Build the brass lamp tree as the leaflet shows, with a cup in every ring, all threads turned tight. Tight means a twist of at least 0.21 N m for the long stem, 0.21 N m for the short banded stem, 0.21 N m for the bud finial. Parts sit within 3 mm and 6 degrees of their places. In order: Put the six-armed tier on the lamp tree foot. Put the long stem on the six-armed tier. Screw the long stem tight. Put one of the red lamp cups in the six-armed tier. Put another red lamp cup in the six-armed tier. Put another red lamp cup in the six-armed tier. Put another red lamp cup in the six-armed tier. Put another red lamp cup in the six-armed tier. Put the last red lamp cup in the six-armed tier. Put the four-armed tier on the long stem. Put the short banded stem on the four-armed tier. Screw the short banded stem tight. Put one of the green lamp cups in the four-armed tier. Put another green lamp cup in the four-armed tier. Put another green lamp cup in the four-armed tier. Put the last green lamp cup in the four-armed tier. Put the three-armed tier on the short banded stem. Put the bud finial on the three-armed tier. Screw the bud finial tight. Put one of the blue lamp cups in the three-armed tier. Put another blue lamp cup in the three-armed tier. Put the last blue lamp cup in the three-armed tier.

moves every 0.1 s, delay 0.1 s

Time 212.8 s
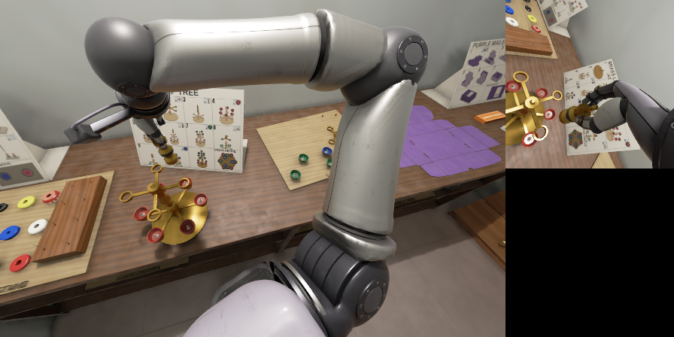C554 R446561315500600500432500573021t512521604i520555605m505555605r492536547e537523310 E469554

R477510469500492500500
R487509482
hold
hold
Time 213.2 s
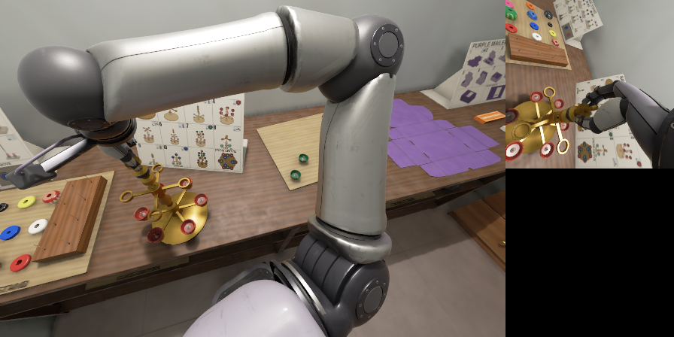C554 R438564304501600501425500566021t512521604i520555605m505555605r492536547e529521309 E469554

hold
hold
hold
hold
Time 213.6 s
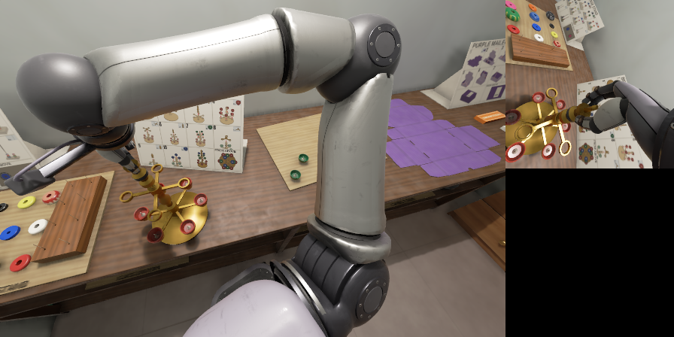C554 R437564303500600500425500566021t512521604i520555605m505555605r492536547e528521309 E469554

hold
R501499500
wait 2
R500498499
hold
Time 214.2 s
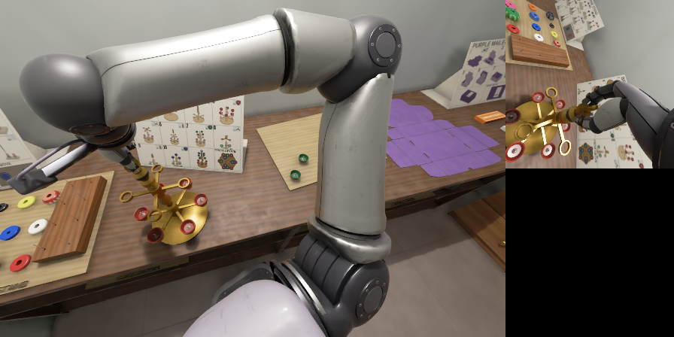C554 R437564304500600500425500566021t512521604i520555605m505555605r492536547e528521309 E469554

hold
R499500499
R499502498
R499504498
R499505498
R499505499
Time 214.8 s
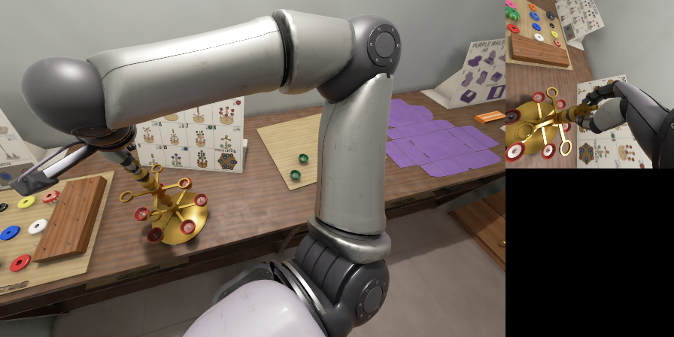C554 R437565303501600500425500566021t512521604i520555605m505555605r492536547e528521309 E469554

R499504499
R500504499
hold
R500501499
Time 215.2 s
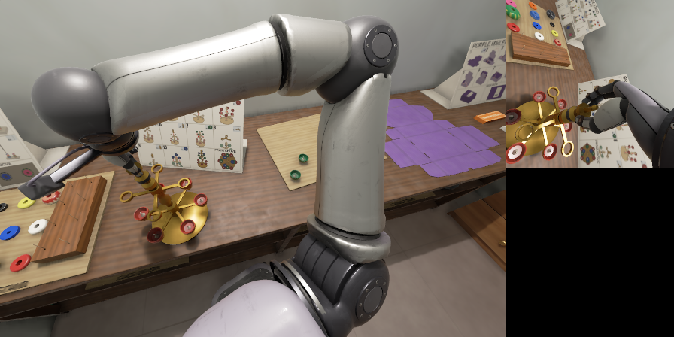C554 R437567304500600500425500566021t512521604i520555605m505555605r492536547e528521309 E469554

hold
hold
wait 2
R499498498500504500500t501513497i499495499m500492497
R500498499500512501500t501511497i500496499m500493497
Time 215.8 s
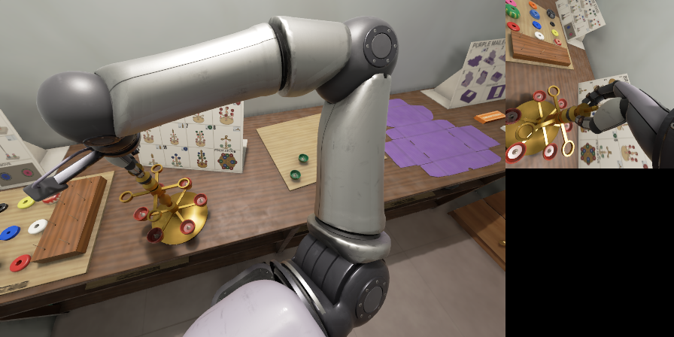C554 R437568304500600500425500566021t512521604i520555605m505555605r492536547e528521309 E469554

R500499499500527500500t501510498i500497499m500494497e485488486
R500499499500545500500t502508499i500498500m500494498
R499499499500557500500t502507499m500495498
R499499499501561500500e455483464
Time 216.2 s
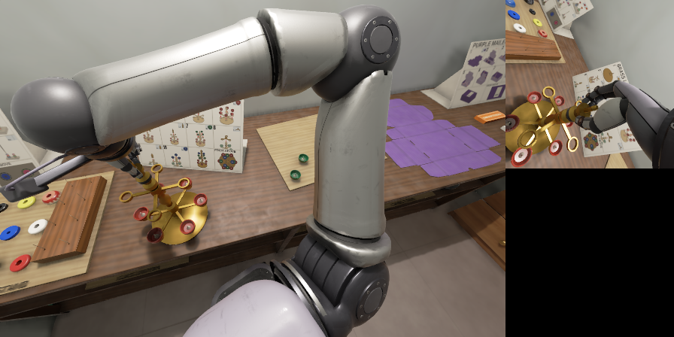C554 R437568304500600499445501583022t512521604i520555605m505555605r492536547e523518305 E469554

R499499498501561500500
R499499498501560500500t502505499i499499500m500496499r500500501e454498472
R499499498500559500500t502504499i500500499m500497499r500499502
R500499498500559499500t502503499r500499503
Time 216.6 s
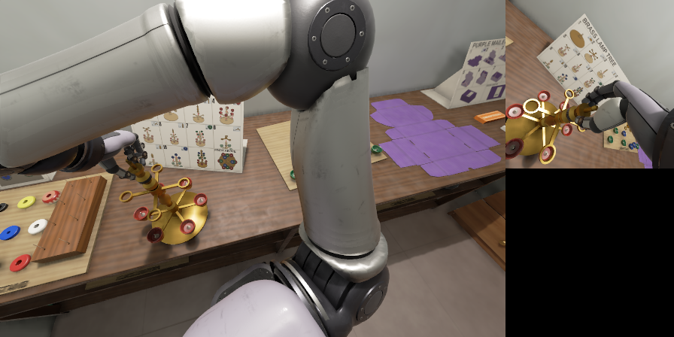C554 R437568304500600500513500599022t512521604i520555606m506556605r492536547e509513293 E469554

R500499499500554499500e461507475
R499499498500547499500t502506499i499496500m499494498
R499500498501527500500t500503500i499498500m500497499
R499500498500499500500t499500500i500500499m501500500r500500499
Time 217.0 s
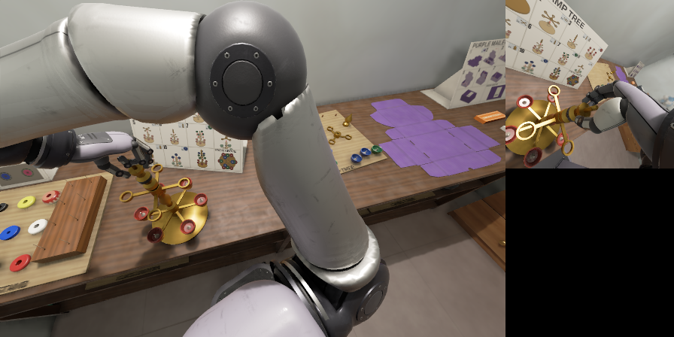C554 R437568304500600500570500571023t513521604i520556605m506557605r492535550e496515285 E469554

R500500499500470500500t500498500i500502500m500501500
R500500499500449500500t500496500i500503500m500503500e535487512
R500500499500437500500t500495500i500504500m500504500
R500500499500431500500t500495500i500505500m500506500r500500501e551493528
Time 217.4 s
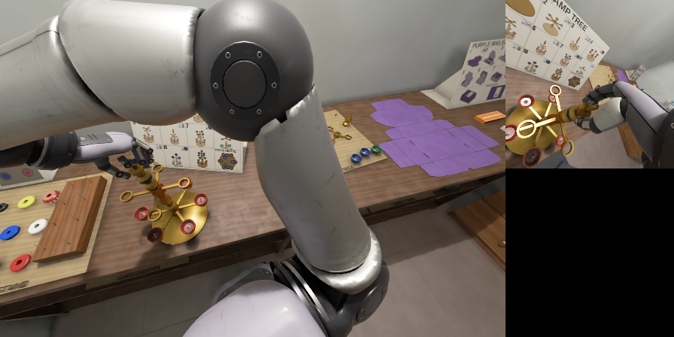C554 R437568304500600500555500583027t512520604i520559605m506559606r492535549e499513286 E469554

R500499499500430500500r500499504
R500499499500429500500r500499505e555510540
R500499499500430500500i500501500r500499504
R500500500500430500500i500501500m500500499r500500503e548530547
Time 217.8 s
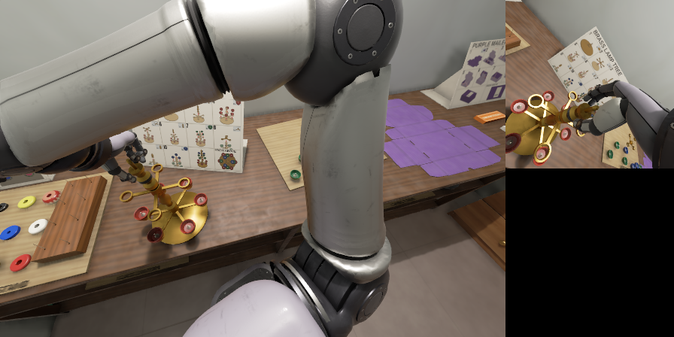C554 R437568304500600500477500597036t512515604i520563605m506565606r492534552e516512296 E469554

R500500500500430501500
R500500500500430501500r500500501
R500499500500430501500e520549541
R500499501500430500500
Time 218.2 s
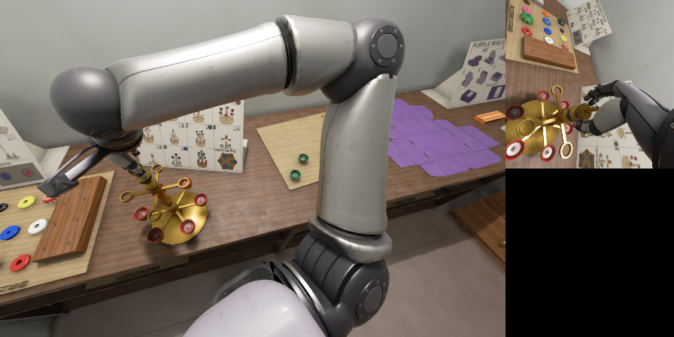C554 R437568303501600500413501549037t512515604i520564605m506565605r492534555e531523311 E469554

R499500501500430500500t501505500i500495500m500496500
R499500501499430500500e478546525
R499500499499434501500i500495500m500496500
R499500499499442501500t500504500i500495500m500496500
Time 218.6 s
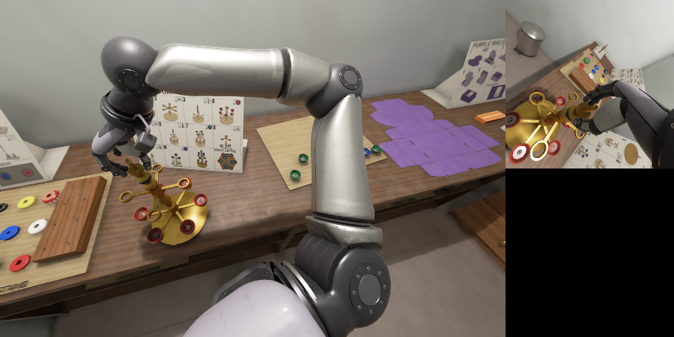C554 R437568304501600501405501470031t513518604i520560605m506562605r492534555e530539322 E469554

R499500498500465501500m500496500
R499499498500497501500t499500500i500499500m499500500
R500499498500528500500t500506498i499498499m500499499r500500499e519490498
R500499499500551500500t501512497i499495499m500496499r500500497
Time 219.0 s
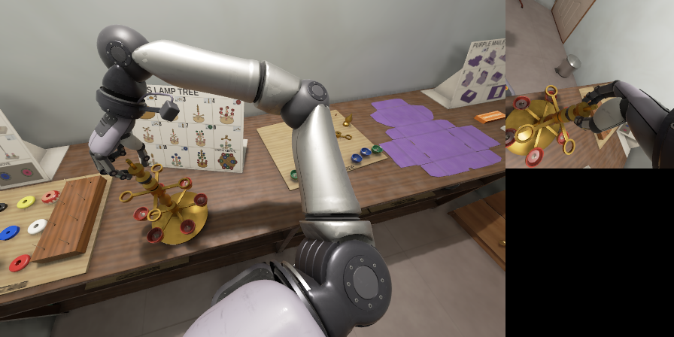C554 R437568304500600500428500430025t513520605i520557605m505558605r492534555e523545324 E469554

R500500498500563500500t502514497i499494499m500495499e531467485
R499499498500568500500i499493498m500496499
R499499497500569501500t503514497i499492498m500496499r500500498e511453470
R499499497500570501500r500500498
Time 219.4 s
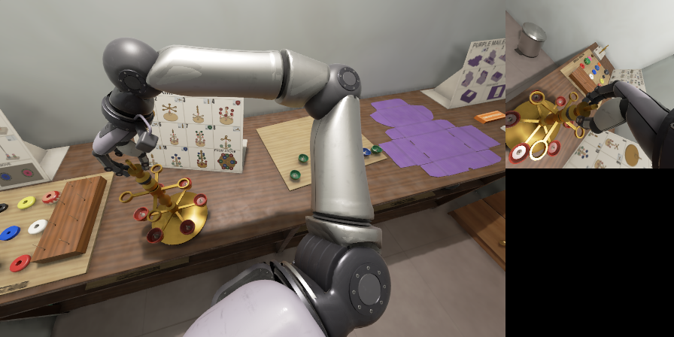C554 R437568304501600500401501488022t511522604i520556605m505556604r492534553e532536320 E469554

R499499498501570501500t505516495i499490497m500494498r500500498e484451459
R498499498501571500500t506516496r500500498
R498499498501571500500e460462453
R498499499502571500500t506514496i498491498r500500498
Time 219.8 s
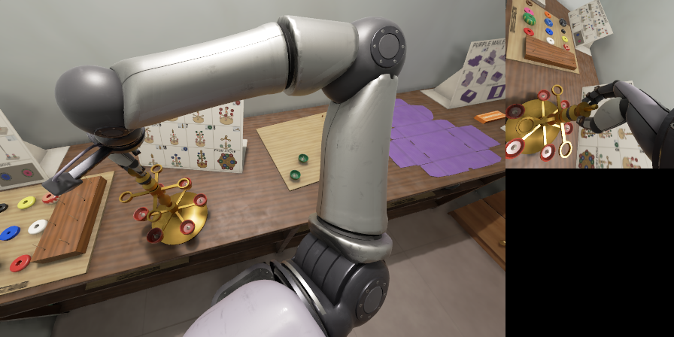C554 R437568304501600499423501564021t510523604i520556605m506556604r492534550e528519307 E469554

R498499499502571500500t506513496i498492498m499495498r500501498e448480455
R498499499502571500500t506512497i499493498m499496499
R498500499501571500500t506511497i499493498e444499465
R498499499501571499500t506512497r500501499
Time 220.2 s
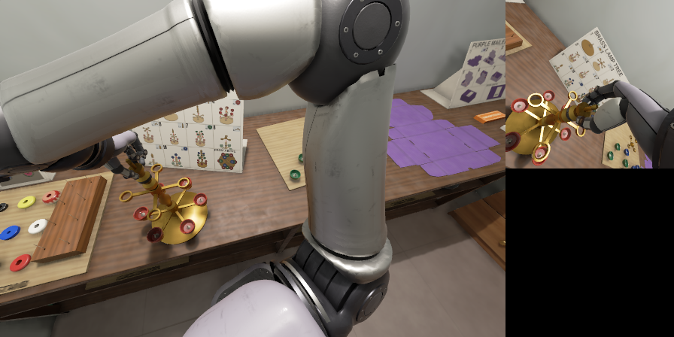C554 R437568304500600499496501600021t511522604i520556605m505555604r492535548e513511292 E469554

R498500499500566499500e450514480
R498500499500557499500t506513497
R498499499t503506499i500496499m500498499
R498499499500503499500t500499500i500499500m500499500e496502500
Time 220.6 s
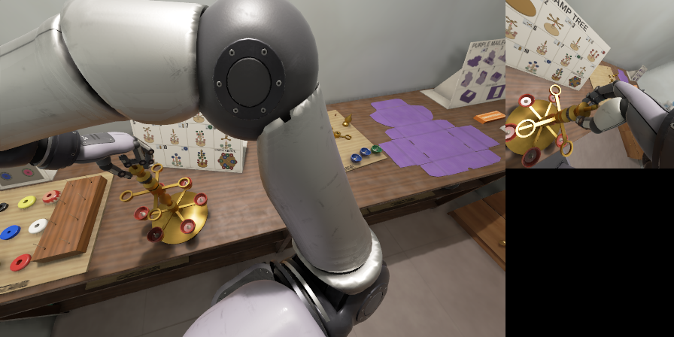C554 R438568304499600500567501574021t511522604i520556605m505555604r492536547e496514284 E469554

R498500499500472500500t500498500i500501500m500501500e516493505
R499500499500450500500t500497500i500502500m500502500
R499500499500437500500t500496500i500504500m500504500e545487518
R500499499500431500500t501494500i500506500m500506500r500499502
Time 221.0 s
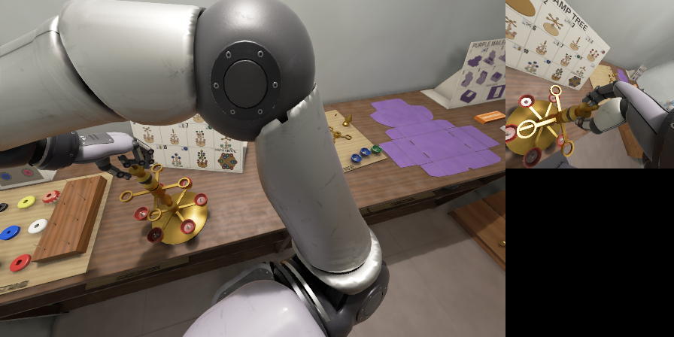C554 R437568304500600500555500583025t511520604i520558605m504558605r492536547e499513285 E469554

R500499499500430500500t501496500i500505500m501506500r500498505e554500534
R500499499500430500500m501504500r500498505
R500499498500430500500t501499500r500499505e552520545
R500499499500430500500i500501500r500500504
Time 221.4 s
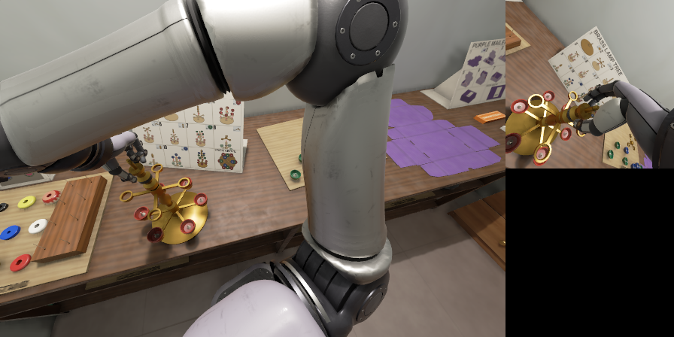C554 R437568304500600499477501597036t512515604i520563605m505564605r492534551e516512295 E469554

R500499499500430501500
R500500500500430501500e532545545
R500500500500430501500
R499500501500430501500e506552539
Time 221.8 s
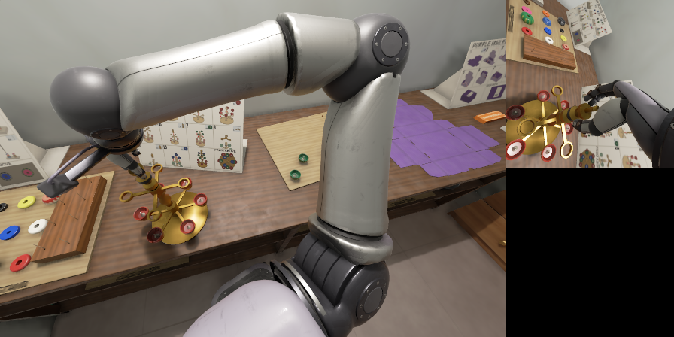C554 R437568303501600500413501549037t512515604i520564605m505564605r492534555e531522310 E469554

R499500501500430501500t500505500i500495500m500496500
R499500501500430500500e477546526
R499500500500434501500i500495500m500496500
R499500499499442501500t500504500i500495500m500496500
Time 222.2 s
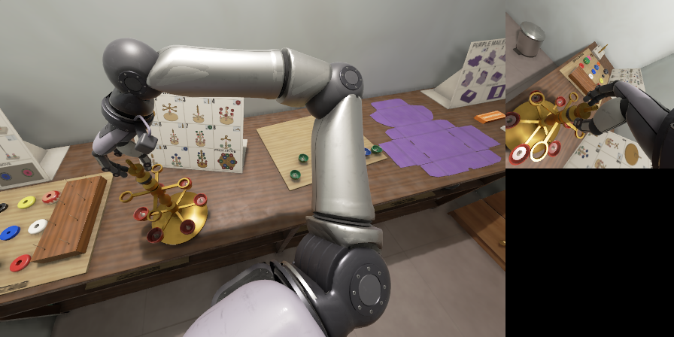C554 R437568304501600500405501470031t512518604i520561605m505562605r492534555e530539322 E469554

R499499498499458501500m500496500
R499499498500476500500t500503500m500496500
Rm500499500
R500500499500497500500t501509498i499495499m500498499r500500498
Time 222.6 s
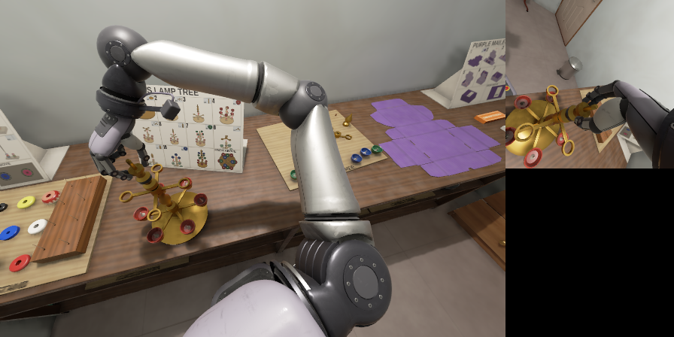C554 R437568304500600500434500424025t513520604i520557606m505557605r492534555e521546324 E469554

Rt501516496i499492498m500495498
Rr500500497
R499499498500502500500t501516496i499490498m500493498
R499499498501514500500r500500498
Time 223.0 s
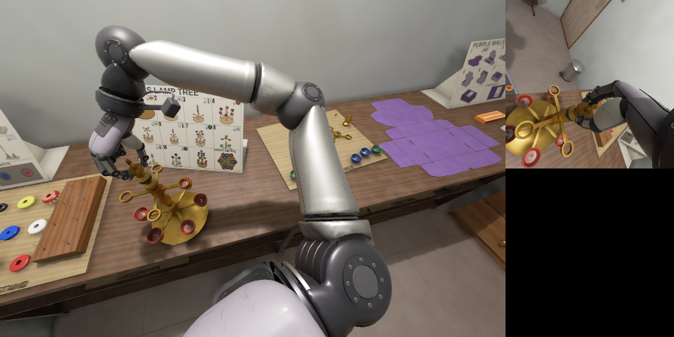C554 R437568304500600500437499423022t513522604i520556605m505556604r492534553e520546324 E469554

R499499498501529499500r500500498e520492499
R500500499501547500500t502513497i499493498m499495499r500500498
R500500499500559500500t502510498i499495498m499497499r500500498
R500500499500566501500t502507499i499496499m500498500r500500498e529461480
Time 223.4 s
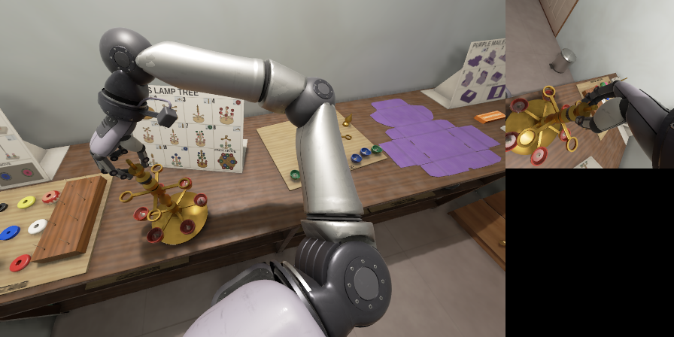C554 R437568304501600501418501443021t511521604i521555606m505555605r492534550e526543324 E469554

R499500498499569501500t502505499i499497499m500499500r500501499
R499500498500570501500t502504499e504451466
R499500498500570501500t502503499i499497499m500500499r500501501
R499500498501571500500r500500502
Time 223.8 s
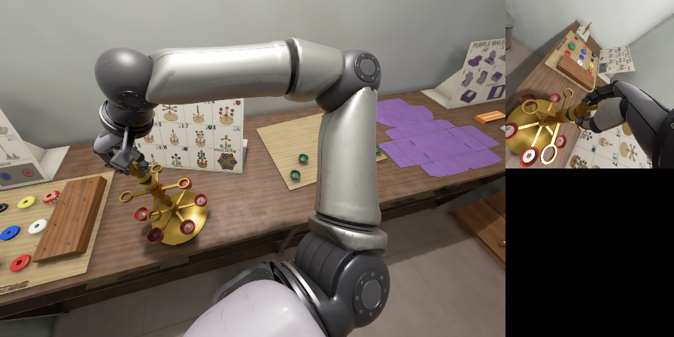C554 R437568304501600500402501519022t511521604i520556605m505556605r492535549e533529316 E469554

R499500499501571500500t503507499m500498499e465458453
R499499500501572500500t503511498i499495499m500495499
R500499500501571500500t503516496i499492498m500492498r500501499e450476455
R500499500501571500500t503516495i499491497m500491497r500501498
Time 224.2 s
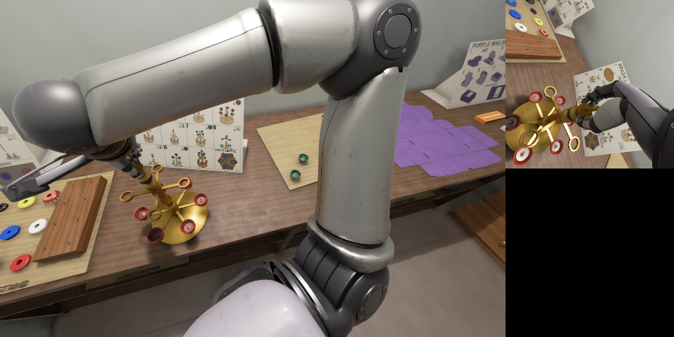C554 R437568304501600499447501585022t512522604i520555605m505557605r492535551e523514301 E469554

R500500499501571500500t502515496i499491498e445495462
R500499499501571500500t502513497i498493498m500493498r500501498
R500499499501569499500t502512497m500494498e448512477
R500499498501561499500t501510498i499495499m500495499
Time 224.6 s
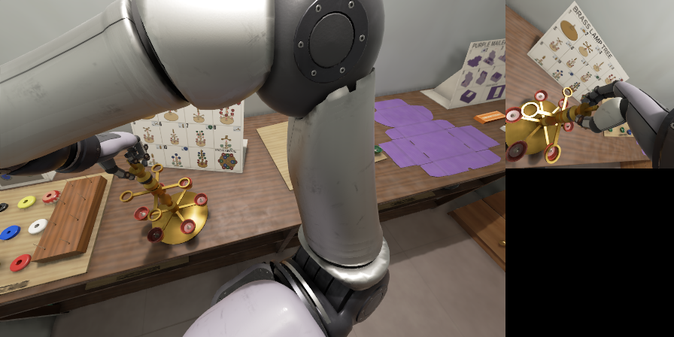C554 R437568304500600499528501596021t513522604i521555605m505556605r492536548e506511287 E469554

R500500498501547499500t501507498i499496499m500497499
R500500498501517500500t500502500i500498500m500499500
R500500498500487500500t500499500i500501500m500500499e508497503
R500499499500459500500t500498500i500502500m500501500
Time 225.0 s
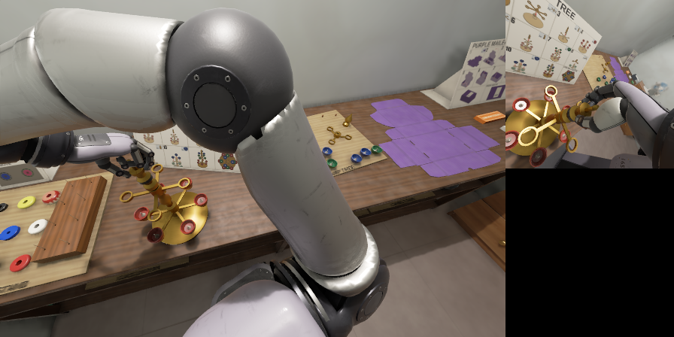C554 R437569304500600500576500565022t513522604i520556606m506557605r492536548e494515282 E469554

R500499499500442500500t500496500i500503500m500503500e541487516
R500499499500433500500t500495500i500503500m500504500
R500499499500430501500t500494500i500506500m500506500r500499504e554495530
R500499499500430501500t500496500m500504500
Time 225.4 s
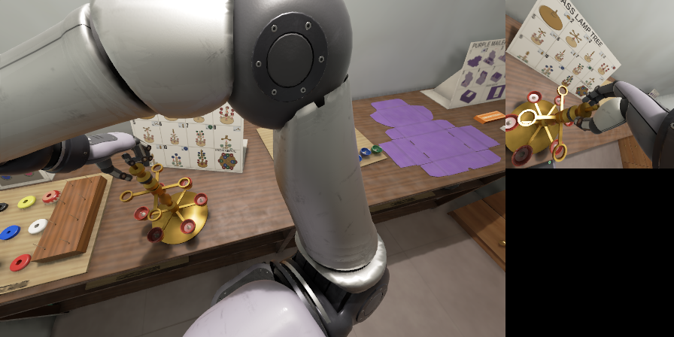C554 R437568304501600500529500596029t513518604i520559606m506560605r492536548e505511287 E469554

R500499499500430501500t500498500r500499504e554514543
R500500499500430500500r500499504
R500500499500430500500
R500500500500430500500r500499503e537542548
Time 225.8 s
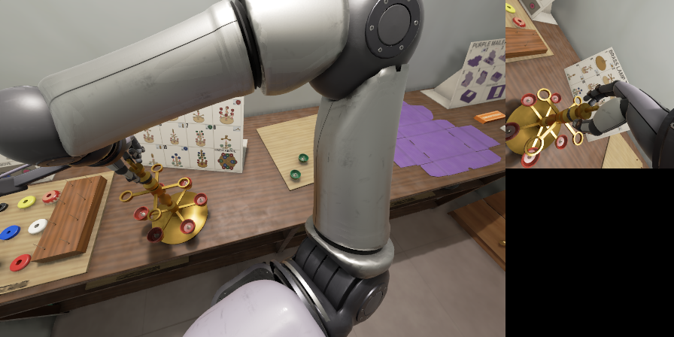C554 R437568304500600499448501586037t513514604i520564606m506564605r492535553e523514300 E469554

R500499500500430501500
R500499501500430501500
R499499501500430501500t500504500i500494500m500495500e500551536
R499500500500430501500t500505500i500493500
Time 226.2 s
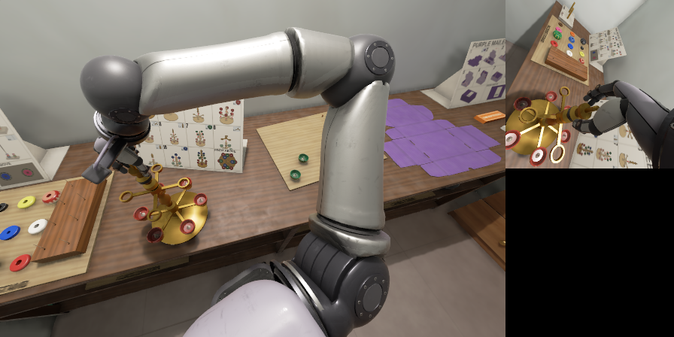C554 R437568303501600500402501520037t513514604i520564606m506564605r492534555e533528315 E469554

R499500500500431501500t500505500i500493500m500495500
R499500500499438501500t500504500m500495500e466534515
R499500499499451501500t500504500
R499500498500481500500t500501500i499496499m500499500
